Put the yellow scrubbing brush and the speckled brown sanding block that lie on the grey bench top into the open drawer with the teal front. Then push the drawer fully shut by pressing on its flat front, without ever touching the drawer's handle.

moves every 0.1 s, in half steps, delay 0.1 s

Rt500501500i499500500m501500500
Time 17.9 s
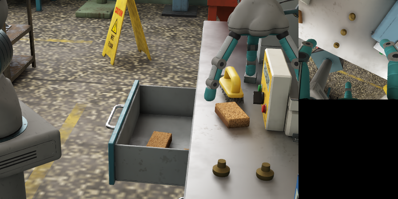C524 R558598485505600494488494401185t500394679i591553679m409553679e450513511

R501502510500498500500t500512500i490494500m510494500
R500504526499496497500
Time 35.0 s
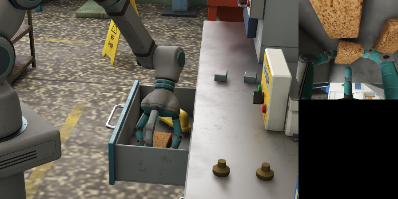C524 R509688573481580443570470435064t500455679i540524679m472516675e460555568

R500522500
hold
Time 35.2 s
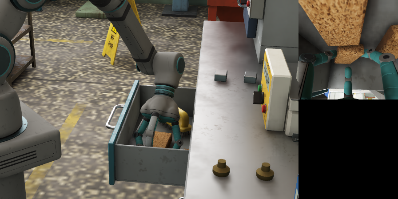C524 R509692573481580443570470435064t500455679i541523679m472516675e461558569

R500502500
hold
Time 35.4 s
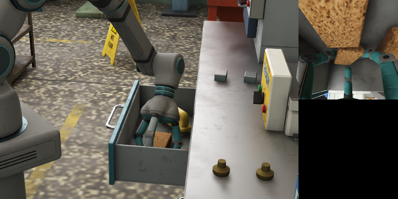C524 R509692573481580443570470435063t500455679i540524679m472516675e461559570

hold
R500500500t500507498i492491497
R500498500t500502499i497497499
Rt500499500i501500500m499501500
R500494500t500497500i503501500m497502500
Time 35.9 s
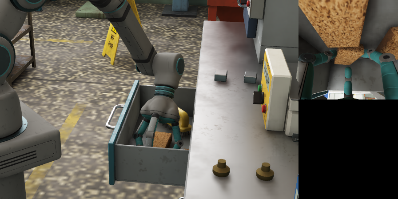C524 R509692573481580444570470435065t500454679i540524679m472516675e461558570

R502482501t500495500i504502500m495503500
R502468501t500489500i510505500m484509502
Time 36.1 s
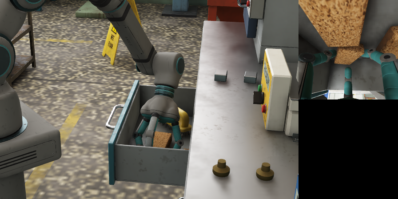C524 R509691573481580443570470435068t500452679i542525679m470517675e461558569

R502446501t500492500i507504500m484509503
R501424503t500496500i504502500m487508503
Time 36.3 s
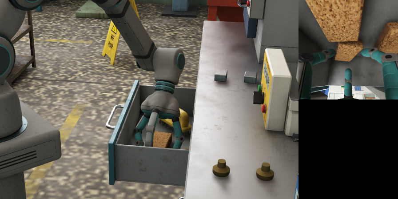C524 R509687574481580444570470435083t500445679i547528679m462522677e460556569

R499410506498494496500m493504501
R495404508498488492500
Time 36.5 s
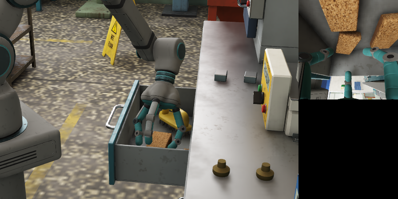C524 R509678574482581444570470435092t500443679i549529679m454527678e459550567

R491406518499482487500m498501500
R487408528498478485500
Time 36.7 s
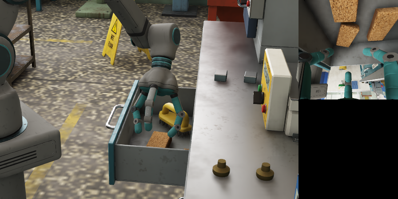C524 R509667575489581443572467439093t500443679i549529679m452528678e454543564

R483416534498478485500
R485426535500480486500
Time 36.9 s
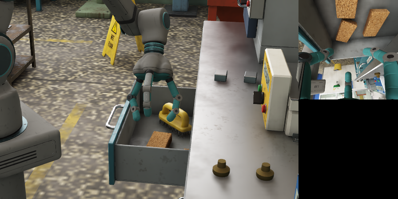C524 R507657579499582442575462446093t500444679i549529679m452528678e447536561

R489446529499484490500
R493466519497490493500
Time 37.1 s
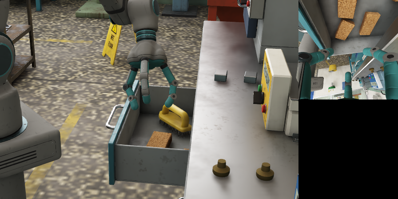C524 R506650582508582443577458451093t500443679i549529679m452528679e442531559

R495484508498496496500
hold
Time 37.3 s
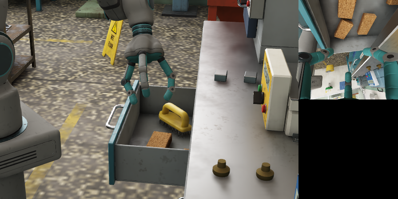C524 R505647584511581442577456454093t500443679i549529679m452528679e439529558

hold
hold
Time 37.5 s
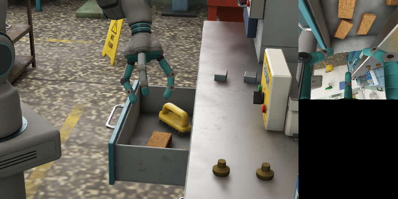C524 R505647584512581442577456454093t500443679i549529679m452528679e438528558

R495500516500496500500t500506500i495497499m505497500
R488502535501492498500t500512500i489494499m510494500
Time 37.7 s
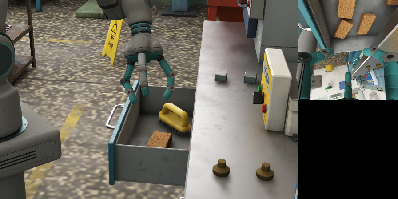C524 R505647585512581442577456454093t500444679i549529679m452528679e439529558

R477504559501488494500t500512500i489494500m510494500
R469506580504484490500t500512500i490494500m510494500
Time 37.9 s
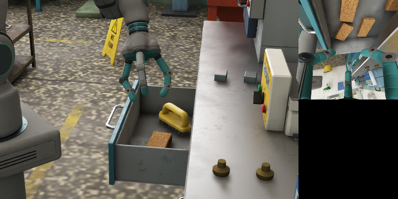C524 R504647589515581443578455457078t500452679i543525679m458524679e438529560

R465506594504482490500t500512500i490494500m510494500
R463506597502482489500t500512500i490494500m510494500
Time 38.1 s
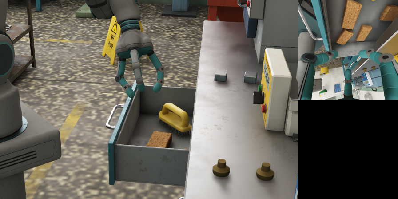C524 R500648599522581445579453462064t500459679i537522679m464521679e435530563

R463506597504482490500t500512500i490494500m510494500
R463506597504480490500t500512500i490494500m510494500
